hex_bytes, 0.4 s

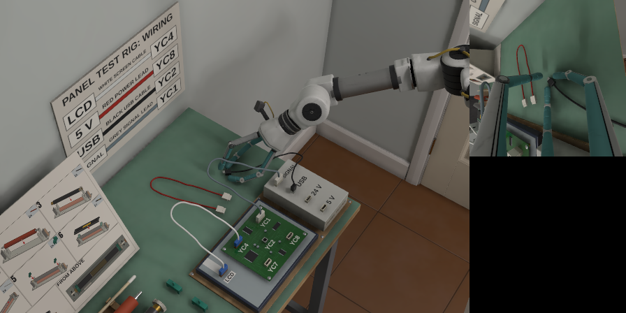R -15 1418 1110, -71 69 -13, 68 72 13, 28, tips 0 -19 199, 17 9 199, -20 10 200. Base. Camera 1437, 0 78 63, 100 0 0

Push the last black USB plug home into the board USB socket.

7FA8157E58508B88A0D4B80080080080080080081080B806800800800
